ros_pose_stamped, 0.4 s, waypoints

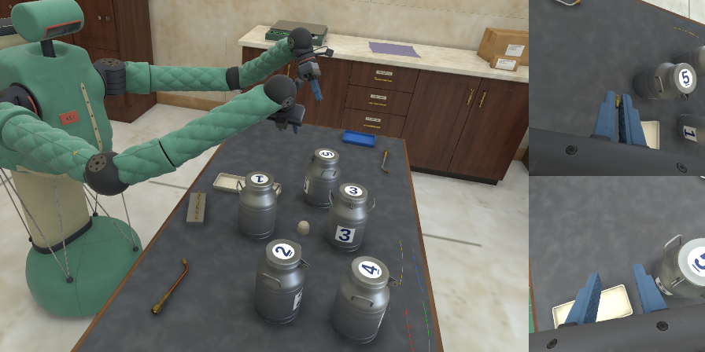R 938 147 1046, -7 62 -78, 99 11 0, 40. L 949 381 1079, 54 -20 -82, 7 -96 28, 7. Base. Camera 1339 -890 1563, -35 77 -54, 89 45 7
right_pose: {position: {x: 0.9384, y: 0.1469, z: 1.0460}, orientation: {x: -0.628, y: -0.704, z: -0.223, w: 0.248}}
right_gripper: {position: 0.0396}
left_pose: {position: {x: 0.9495, y: 0.3809, z: 1.0794}, orientation: {x: 0.951, y: 0.073, z: 0.273, w: 0.124}}
left_gripper: {position: 0.0067}
base: {forward: 0.0000, left: 0.0000, turn_left: 0.000}

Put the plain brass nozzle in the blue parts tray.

right_pose: {position: {x: 0.9386, y: 0.1469, z: 1.0460}, orientation: {x: -0.628, y: -0.704, z: -0.223, w: 0.248}}
left_pose: {position: {x: 0.9758, y: 0.5156, z: 1.0092}, orientation: {x: 0.942, y: 0.152, z: 0.299, w: 0.025}}
left_gripper: {position: 0.0000}
